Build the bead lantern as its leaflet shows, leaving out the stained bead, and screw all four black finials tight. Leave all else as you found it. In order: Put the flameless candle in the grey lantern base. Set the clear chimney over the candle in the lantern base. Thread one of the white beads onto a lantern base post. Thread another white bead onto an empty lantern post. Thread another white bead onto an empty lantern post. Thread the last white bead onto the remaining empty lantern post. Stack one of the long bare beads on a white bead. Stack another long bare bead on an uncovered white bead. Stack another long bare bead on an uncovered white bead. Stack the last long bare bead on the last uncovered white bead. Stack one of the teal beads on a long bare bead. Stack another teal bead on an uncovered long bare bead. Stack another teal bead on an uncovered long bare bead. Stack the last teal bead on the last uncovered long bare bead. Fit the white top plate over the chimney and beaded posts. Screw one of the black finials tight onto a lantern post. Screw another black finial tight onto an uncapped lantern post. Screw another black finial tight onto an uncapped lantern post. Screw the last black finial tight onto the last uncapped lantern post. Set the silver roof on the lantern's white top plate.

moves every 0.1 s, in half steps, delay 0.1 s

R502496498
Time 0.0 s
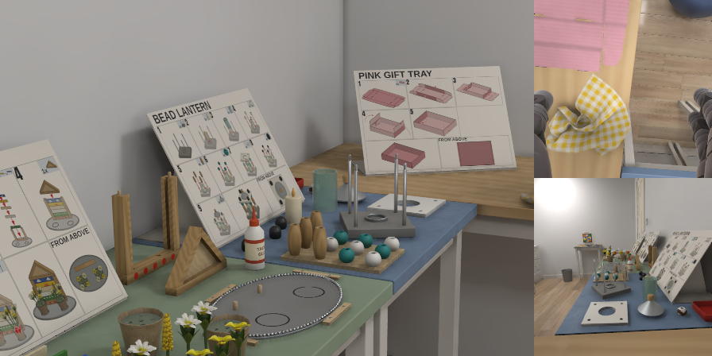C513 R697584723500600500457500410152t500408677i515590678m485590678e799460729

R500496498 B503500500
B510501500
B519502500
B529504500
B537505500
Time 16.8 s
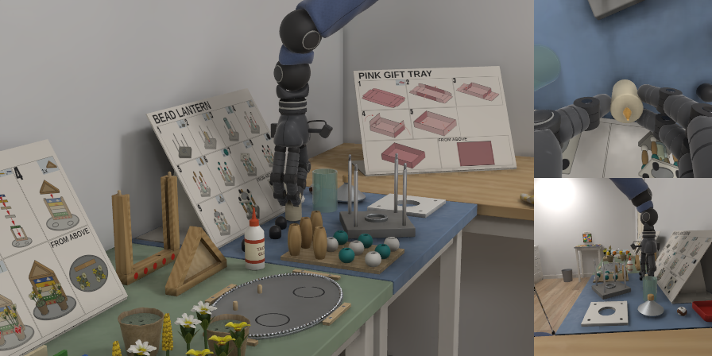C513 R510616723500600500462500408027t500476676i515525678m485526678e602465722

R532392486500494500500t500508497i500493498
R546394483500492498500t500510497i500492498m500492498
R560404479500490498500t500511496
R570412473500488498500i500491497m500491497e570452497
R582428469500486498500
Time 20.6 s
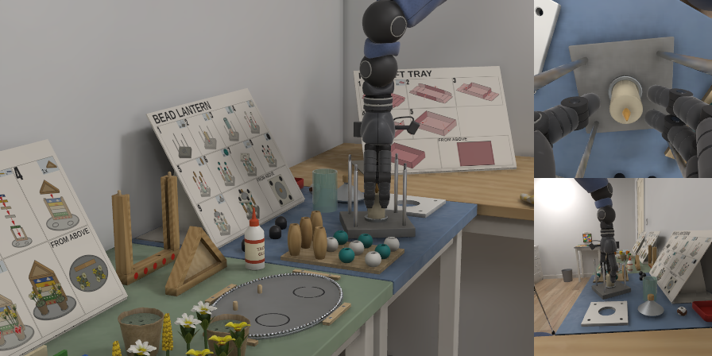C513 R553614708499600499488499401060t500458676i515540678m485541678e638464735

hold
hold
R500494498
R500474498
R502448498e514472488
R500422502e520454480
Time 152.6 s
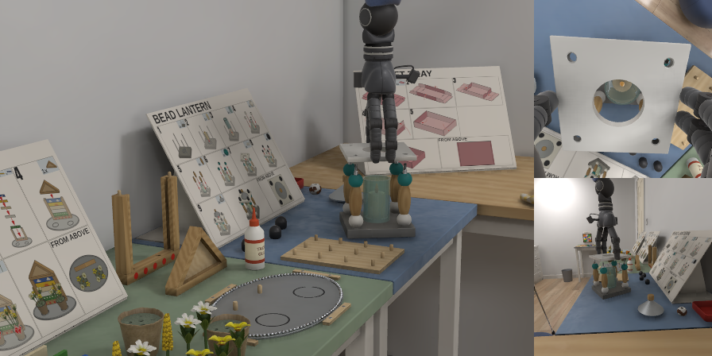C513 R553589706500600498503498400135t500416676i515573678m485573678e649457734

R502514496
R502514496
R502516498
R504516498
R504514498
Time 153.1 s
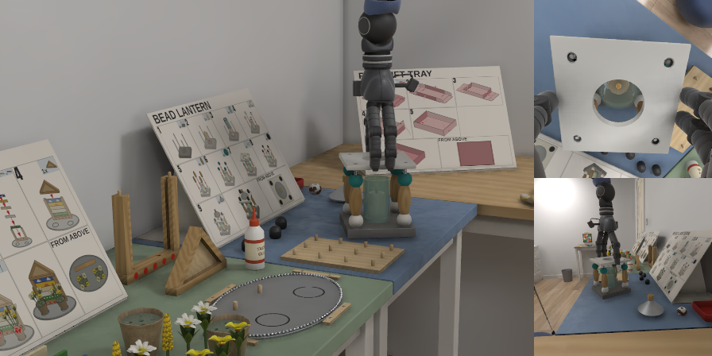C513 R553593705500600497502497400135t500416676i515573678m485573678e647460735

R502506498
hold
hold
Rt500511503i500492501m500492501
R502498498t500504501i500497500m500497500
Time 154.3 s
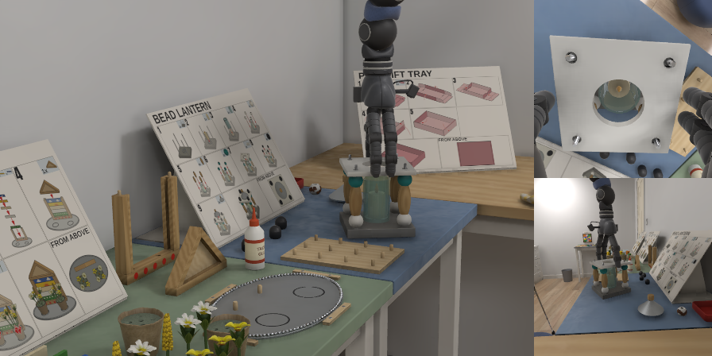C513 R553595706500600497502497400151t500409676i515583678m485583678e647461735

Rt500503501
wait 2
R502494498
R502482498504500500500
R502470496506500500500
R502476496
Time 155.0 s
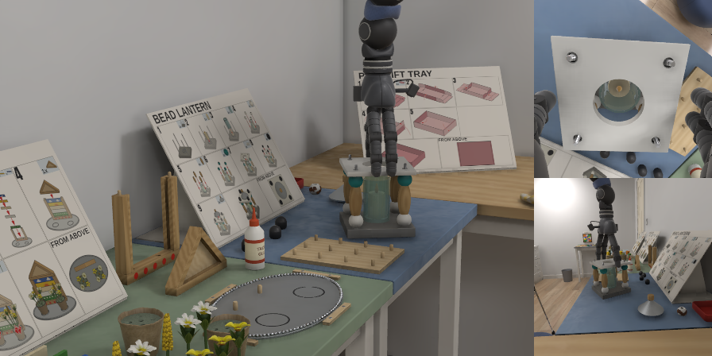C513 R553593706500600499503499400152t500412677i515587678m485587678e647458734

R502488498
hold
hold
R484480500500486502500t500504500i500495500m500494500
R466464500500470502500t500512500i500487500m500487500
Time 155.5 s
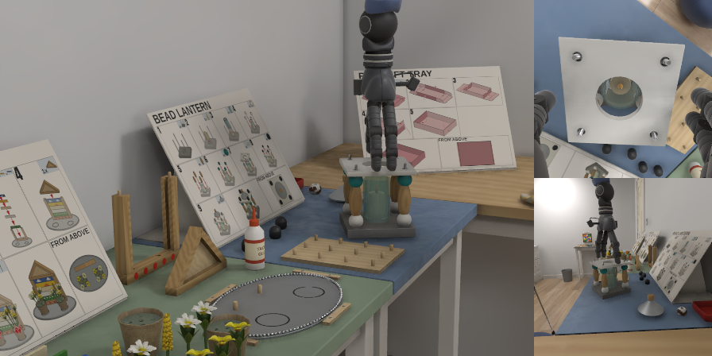C513 R553592706500600500502500400152t500412677i515587678m485587678e647458734

R452460503502458500500t500512500i500487500m500487500
R446468505502450500500t500509500i500488500m500487500
R442476507500448500500t500506500i500488500m500487500
R442480507498448500500t500505499i500487500m500487500
R444484507500448502500t500506499i500487500m500487500
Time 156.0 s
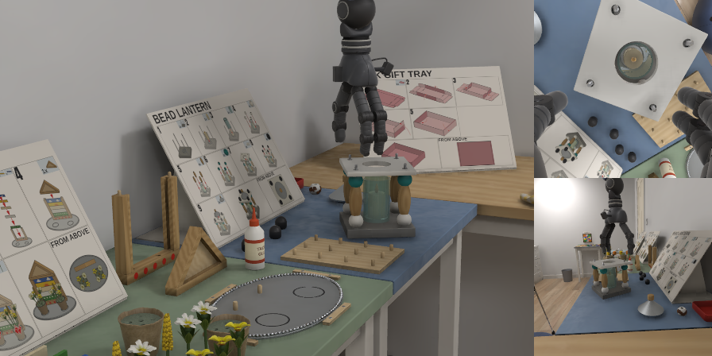C513 R540584707500600500540500408121t500426677i515569678m485569678e637449727

R444488507500448502500t500507499i500487500m500487500
R444492507500448502500t500509500i500487500m500487500
R442498505500450502500t500510500i500487500m500487500e442484469
R444504507500448502500t500510500i500488500m500488500
R444510507500448502500t500510500i500488500m500488500
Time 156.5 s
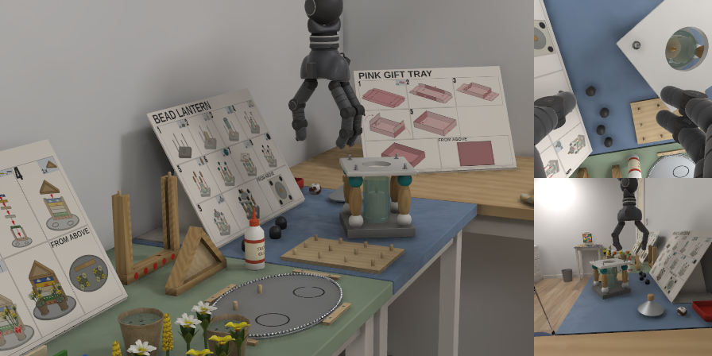C513 R523583709501600500581499441087t500439676i515548678m485547678e619442717

R444520507500448502500t500510500i500488500m500488500
R444530505500450502500t500510500i500488500m500488500
R450542505500454502500t500512500i500488500m500488500
R456552505500460504500t500512500i500490500m500495500
R464558505500466504500t500512500i500495500m500496500
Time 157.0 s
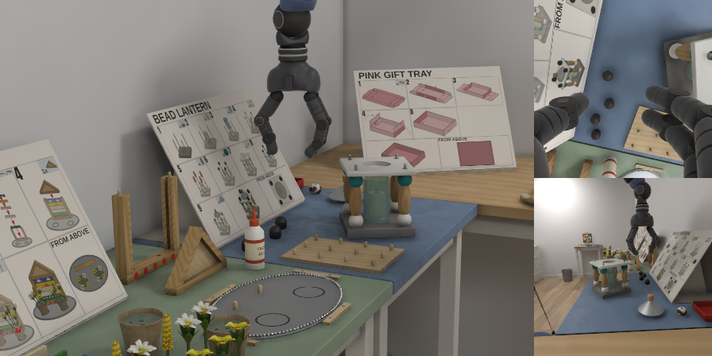C513 R509590711501600500598499479057t500452676i515532678m485532678e604443710

R474564502500474502500t500512500i500496500m500496500
R482568502500482502500t500511500i500498500
R490568500500488502500t500500501i500499500m500499500
R496562500t500502499i500496499m500496499
R500552498502498502500t500505500i500500501m500500501
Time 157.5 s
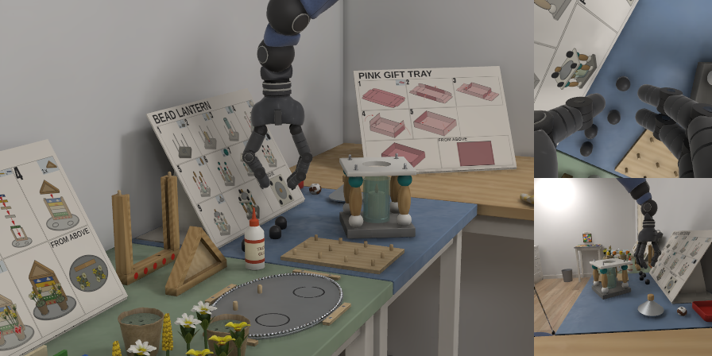C513 R502608712501600499600499502035t500468676i515526678m485526678e591452708

R502530498t500505499i500498500m500498500
R502508496500500502500t500507499i500496499m500496499
Rt500499500i500500499m500500499
Rt500501501i500502500m500502500
R504500500m500503501
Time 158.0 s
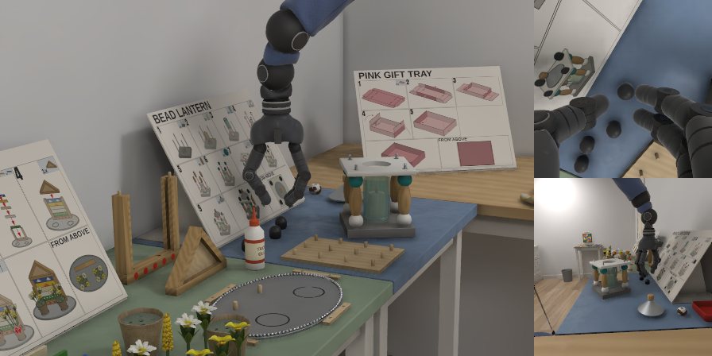C513 R501615712500600500600500503027t500473676i515522677m485523677e588457709

R504514498
R504530496
R504540496
R504540496
R504532498
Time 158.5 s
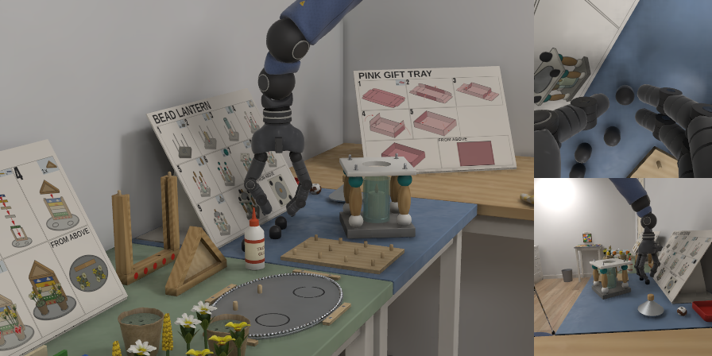C513 R502623712500600500600500503030t500473677i515525678m485526678e585461709

R502522498
R502510498
hold
hold
hold
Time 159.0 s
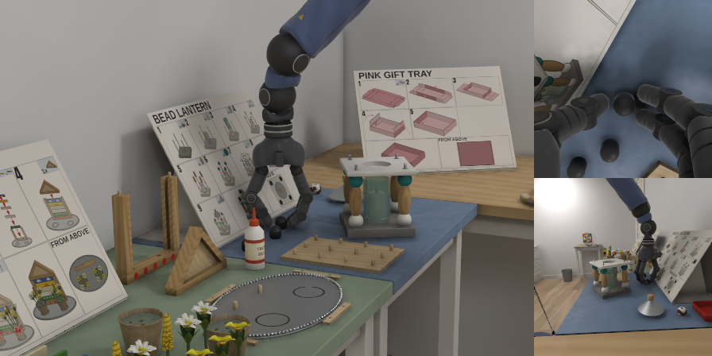C513 R502627712500600500600500503030t500473677i515525678m485526678e584464710

hold
Rt500505500i500496500m500495500
hold
Rt500505500i500496500m500495500
Rt500505500i500496500m500495500
Rt500505500i500496500m500495500
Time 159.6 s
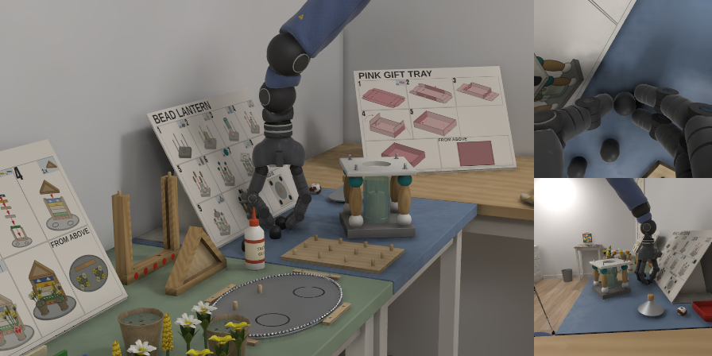C513 R502627712500600500600500503021t500478677i515522678m485521678e584464710

Rt500505500i500496500m500495500
Rt500501499i500501500m500499499
Rt500506497i500497499m500496498
Rt500512495i500492497m500492496
Rt500515494i500489496m500488496
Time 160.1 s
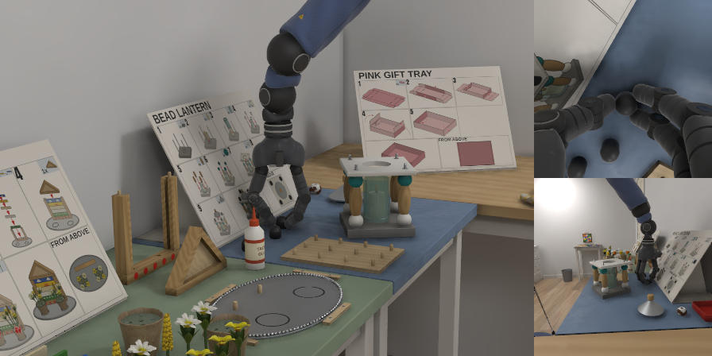C513 R502627712500600500600500503016t500481676i515520678m485519678e584464710

R502484498500498502500t500513495i500489496
R504464498500496502500i500489496
R514438500500486500500
R528418502500470500500
R540410503500454500500e550450503
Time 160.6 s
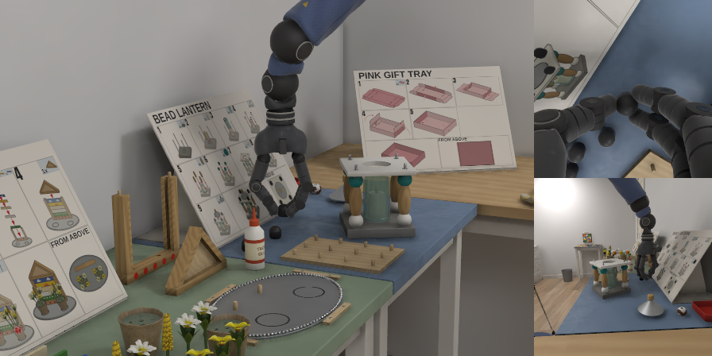C513 R503619712499600500599501510013t500483676i515519677m485518678e588459710

R552412505500440498500e562456513
R558422509500432498500e558452503
R558430509500428498500e558458505
R560436507502428498500e560468511
R560444507500428498500
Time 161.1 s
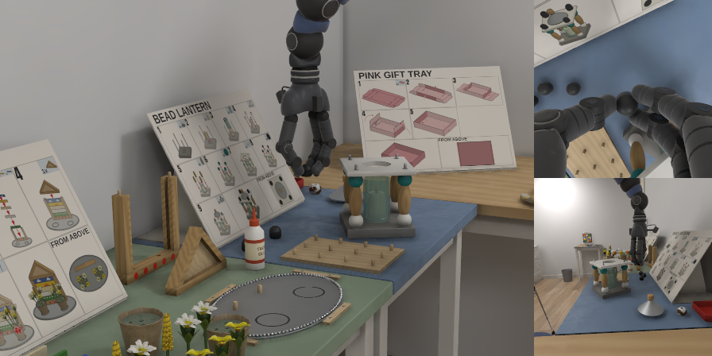C513 R519597714499600500573501568013t500483676i515519677m485518678e610442712

R560448507500428498500e554470503
R558450507500430498500e558478509
R560452507500430498500e554474499
R560456507500430498500e544462483
R554462505500436498500
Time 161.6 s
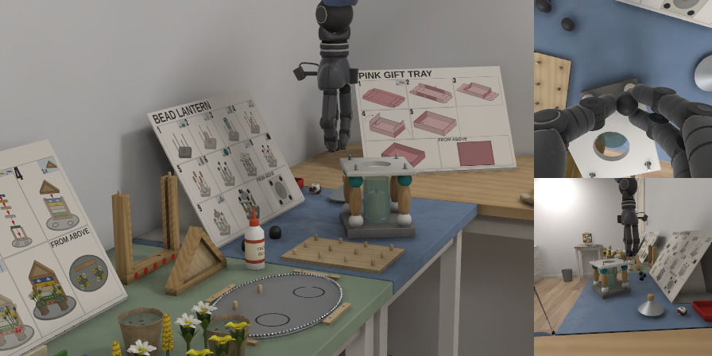C513 R533586717499600499523501597013t500483676i515519677m485518678e624435713

R542472503500450498500
R528484502500468498500
R514492502500486500500
R504496500500496500500
hold
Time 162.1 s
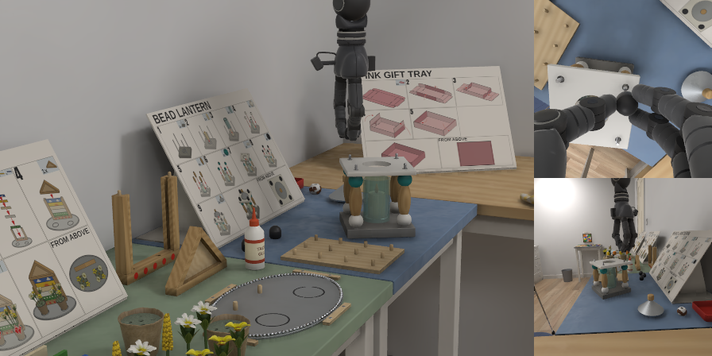C513 R540581718500600499490501600013t500483676i515519677m485518678e631427708

hold
R500510496
R500524494
R500530496
R500526498
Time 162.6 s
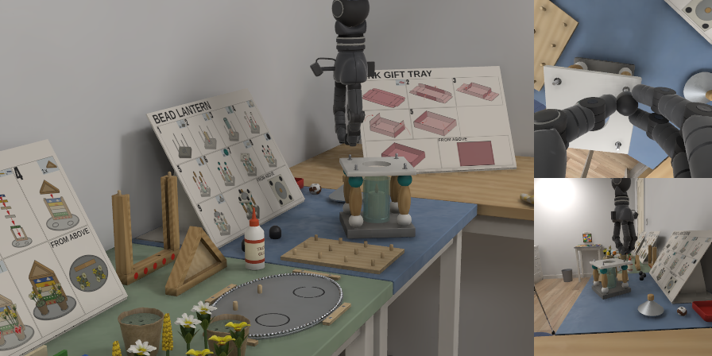C513 R540585718500600499490501600013t500483676i515519677m485518678e629429709

R502520498
R502516496
R502514496
R502512498502508500500
R500508498502544500500
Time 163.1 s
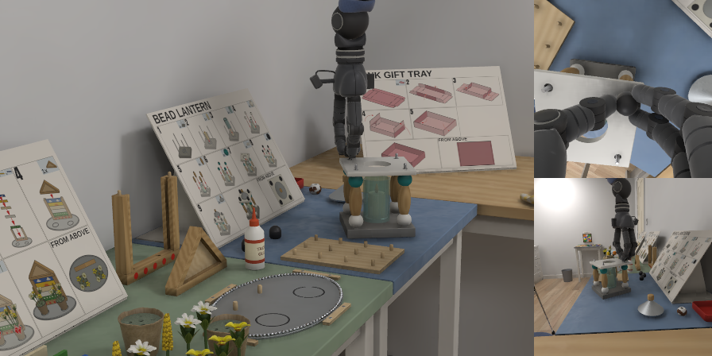C513 R540591718500600500492500600013t500483676i515519677m485518678e626432711

R498502498500582500500
R498498500500600502500
R498498500500606500500
R498498502500606500500
R498498502500604500500
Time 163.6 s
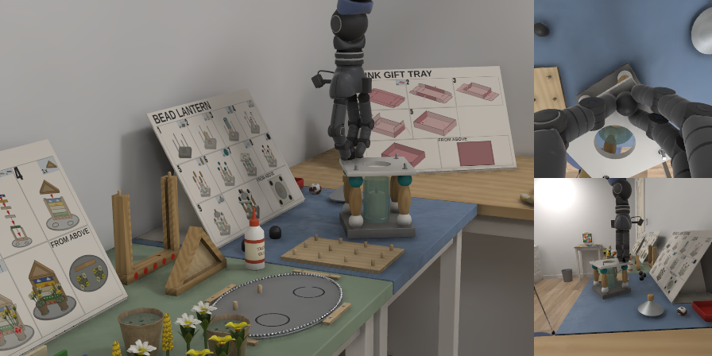C513 R539592718500600500564500577013t500482676i515518677m485517678e630439718

R500498502500606500500
R500498502500606500500
R502498502500604500500
R502498502502602500500
R502498502502602500500
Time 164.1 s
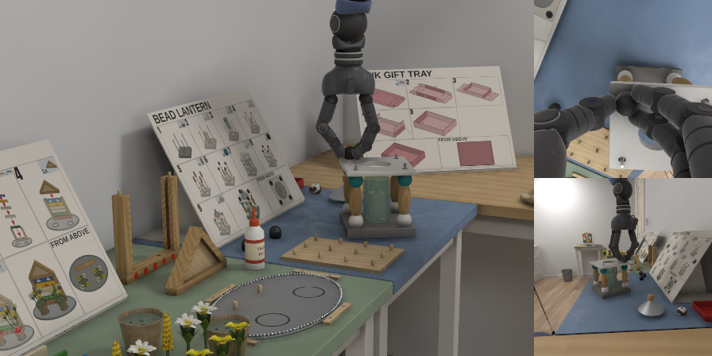C513 R539592719500600499600500492013t500482676i515518677m485517678e635450727

R504498502500600500500
R504498502500600500500
R504498502500600500500
R506498500500600500500
R506498500500600498500
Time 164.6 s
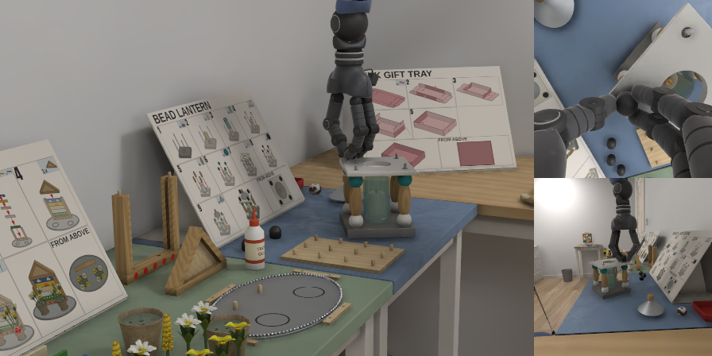C513 R539592719499600500554500416013t500482676i515518677m485517678e639459733

R506498500500600498500
R506498498502600500500
R506496496502602500500
R506498496500602500500
R506498496500600500500
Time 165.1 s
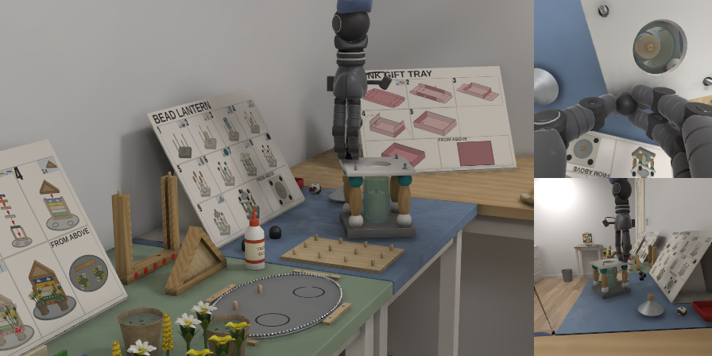C513 R540592720500600500465500406013t500482676i515518677m485517678e642468738

R506496496500600498500
R504496494500598498500
R504498494500598500500
R504496494500596500500
R502496494500596500500
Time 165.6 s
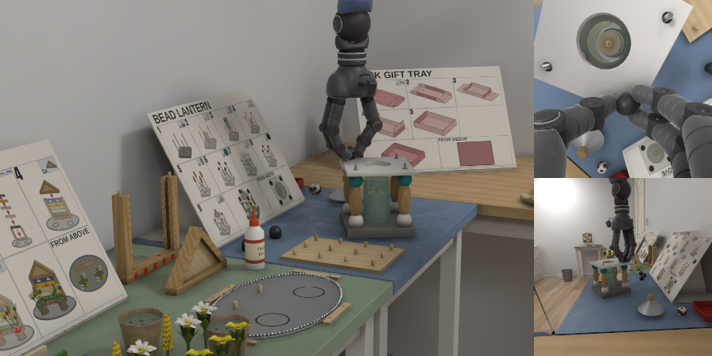C513 R541592719500600500402500479013t500482676i515518677m485517678e644477741

R500498494500596500500
R500496494500596500500
R500496494500596500500
R500496494500584500500
R500496496500548500500
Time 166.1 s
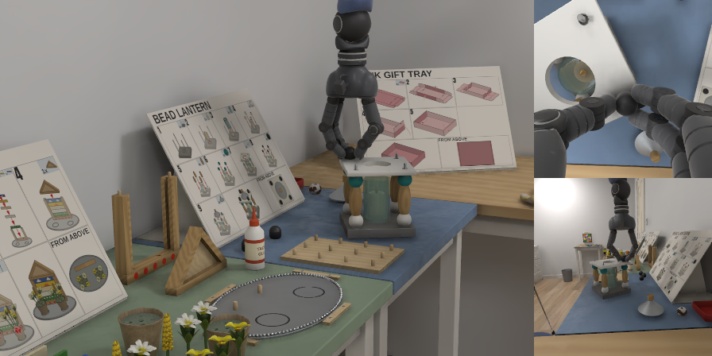C513 R541592718500600500416500555013t500482676i515518677m485517678e644480743

R500496496500516500500
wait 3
Rt500508497i500493498m500493498
Rt500502499i500498499m500498499
Rt500499500i500501500m500501500
Rt500498500i500503500m500503500
Rt500497500i500504500m500504500
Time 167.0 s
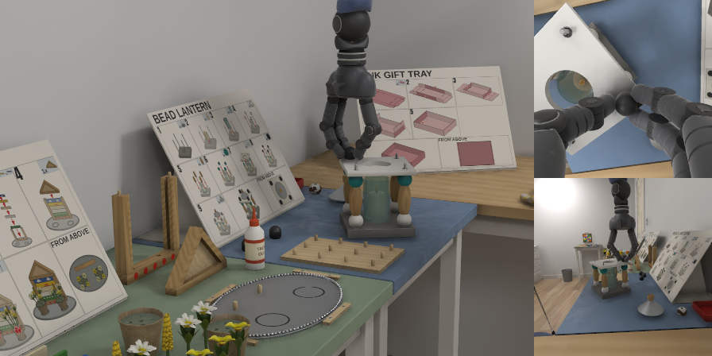C513 R541592718500600500425500566015t500481676i515519677m485518678e643481743

Rt500494500i500506500m500505500
Rt500487500i500511501m500513500
Rt500489500i500509501
Rm500508500
Rm500502500
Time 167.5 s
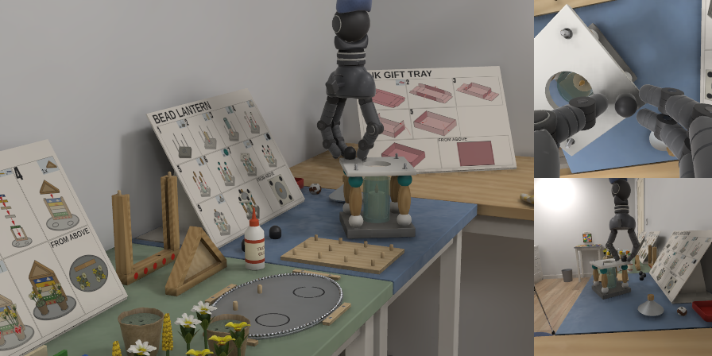C513 R540592718500600500425500566040t500468677i515530678m485531678e643481743

R502496498500488500500
R502490500500452500500
R502484500500418500500
R502484500500404500500
R504492500500402500500
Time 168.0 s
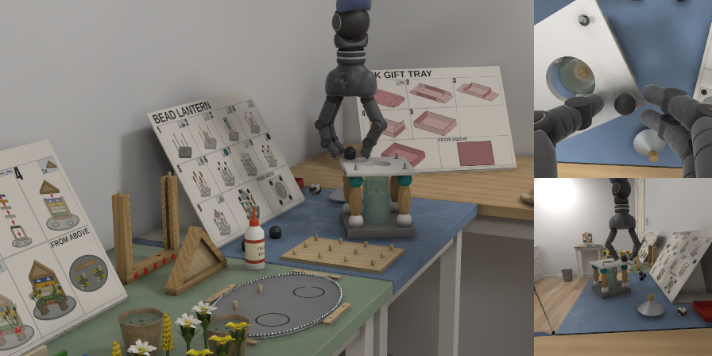C513 R540590718500600500408500539042t500467676i515531678m485532678e643479742

R504498500500402500500
R502496500500402500500
R502494500500402500500
R502496500500402502500
R502496502500402502500
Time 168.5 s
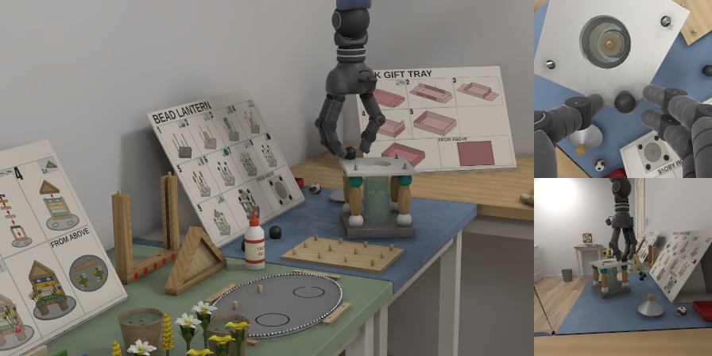C513 R541590719500600500417500444042t500467676i515531678m485532678e643471739

R500496500500402500500
R500496500500402500500
R500498500500402500500
R502496500500402500500
R502496498500402502500
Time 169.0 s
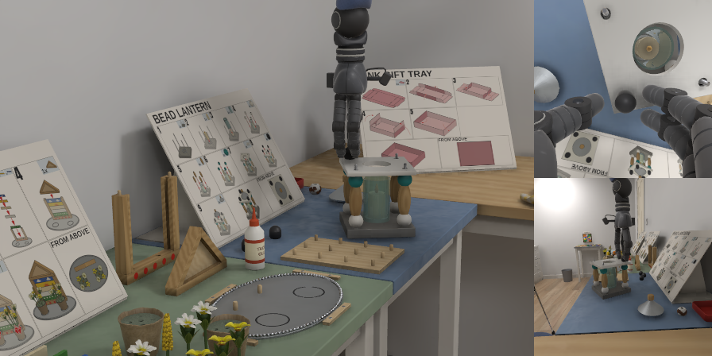C513 R540590719500600500484500401042t500467676i515531678m485532678e641465736

R500496498500402502500
R500498498500404500500
R498496498500402500500
R500496498500400502500
R500494498500400502500
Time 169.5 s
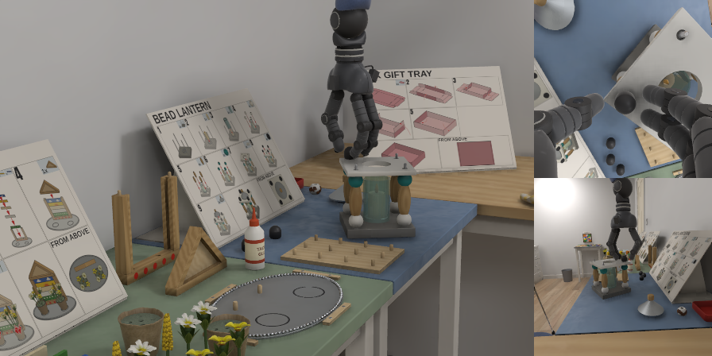C513 R540590719501600500568500427042t500467676i515531678m485532678e638457732

R502496496500398502500
R500496494500398500500
R502496496500398500500
R502496496500398500500
R502496496498398502500
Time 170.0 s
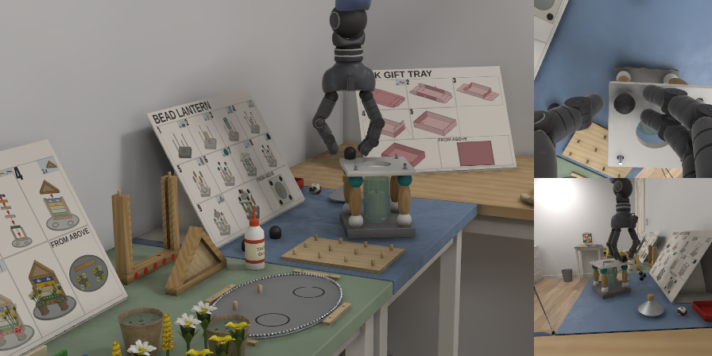C513 R539590719500600500599500511042t500467676i515531678m485532678e635448726

R502496496498398502500
R504496496500396502500
R504496494500396500500
R504496494500398500500
R504500496500398500500
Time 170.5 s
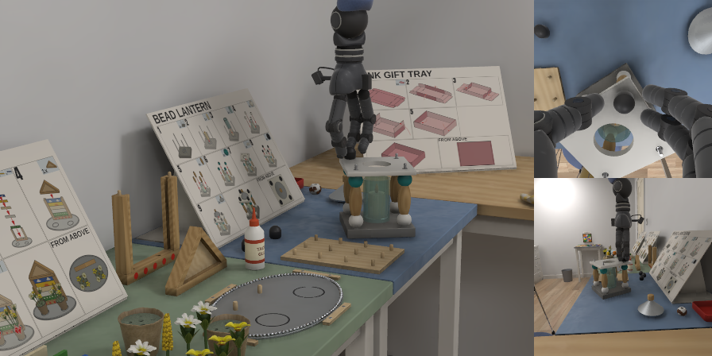C513 R539590718500600500548500587042t500467676i515531678m485532678e631438718

R504504498500400502500
R504502498498426502500
R504500498498464500500
hold
hold
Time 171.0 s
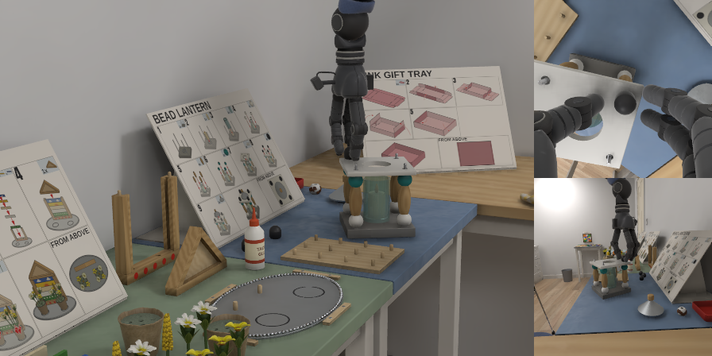C513 R540591718500600500479501598042t500467676i515531678m485532678e627433712

Rt500501500i500499500m500499500
Rt500505500i500495500m500495500
hold
Rt500505500i500495500m500495500
Rt500505500i500495500m500495500
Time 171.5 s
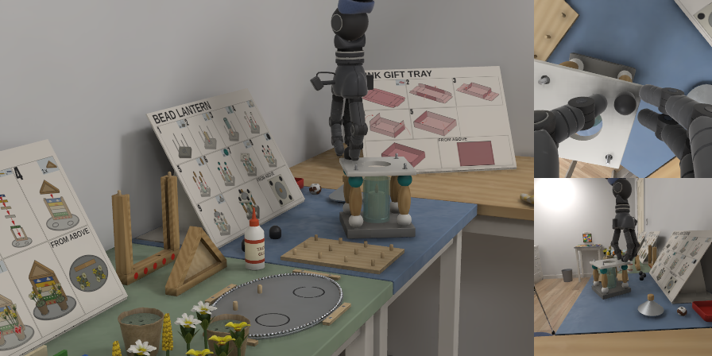C513 R540591718501600499479501598034t500471676i515527678m485528678e626433712

Rt500505500i500495500m500495500
Rt500505500i500495500m500495500
Rt500505500i500495500m500495500
Rt500504500i500495500m500495500
Rt500504500i500495500m500495500
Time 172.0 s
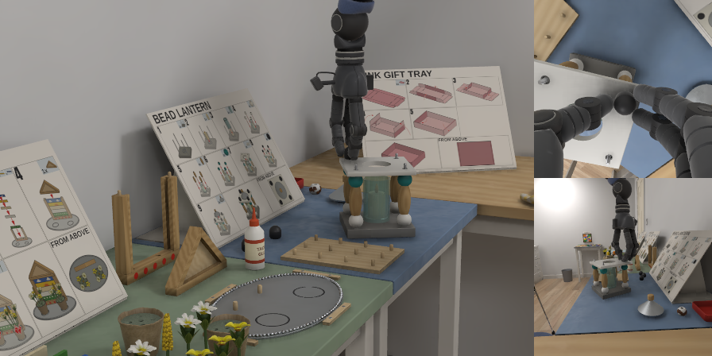C513 R540591718501600499479501598020t500478676i515520678m485521678e626433712

Rt500499500i500495500m500495500
Rt500501500i500499500m500499500
Rt500506498i500495498m500496498
Rt500513495i500492496m500493496
Rt500516494i500489495m500490496
R500496498502526500500
R498496498502566500500i500489496m500490497
R498496500502594502500
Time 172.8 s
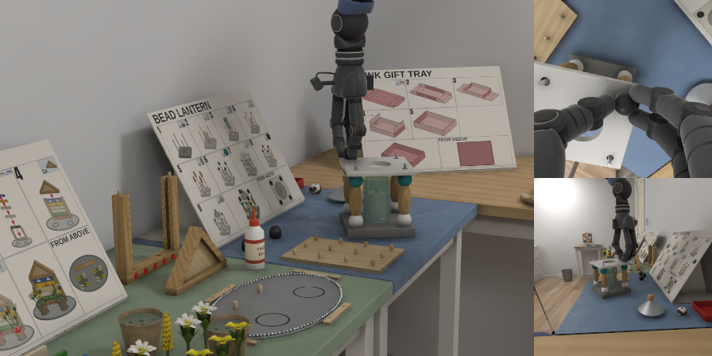C513 R540591718501600500486500599014t500481676i515517678m485517677e627433712

R498496502500602502500
R498496502500602500500
R498496502500604500500
R498496502502604500500
R500496502502604500500
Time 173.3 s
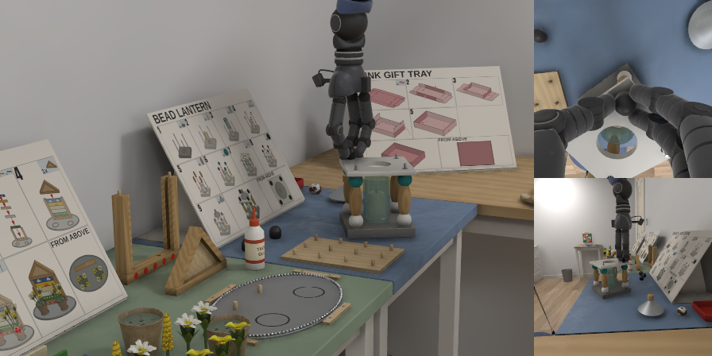C513 R539591718500600500568500573014t500481676i515516678m485517678e632442721

R500496502500604500500
R500496502500602500500
R502496502500602498500
R502496502502604498500
R504496502502604500500
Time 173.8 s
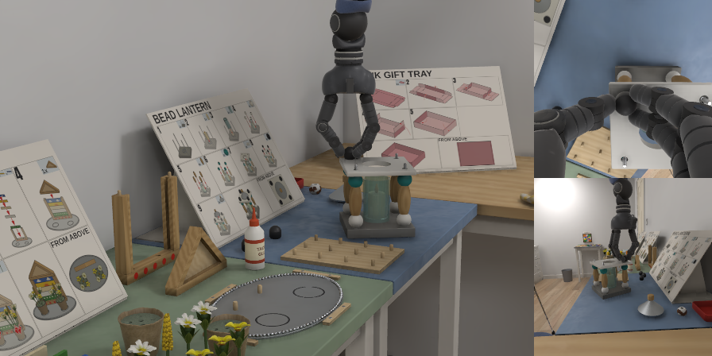C513 R539591719500600499599500488014t500481676i515517678m485518678e636452729

R504496500502604500500
R504496500500602500500
R504496498500602500500
R504496498500602500500
R504496498500600498500
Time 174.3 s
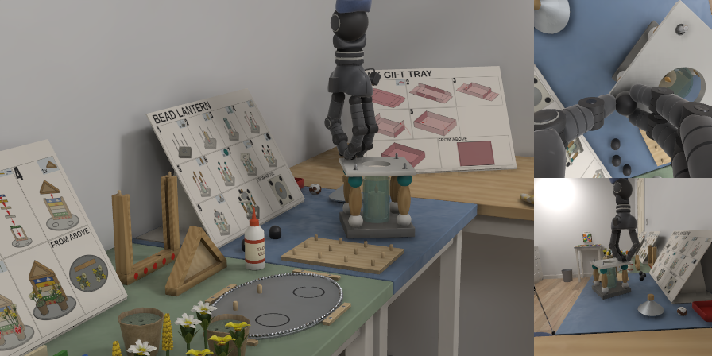C513 R540591719500600500548500412013t500481676i515517678m485518678e640462735

R504496496500598498500
R504496496502596500500
R504496496500596500500
R504496496500598500500
R502496494500600500500
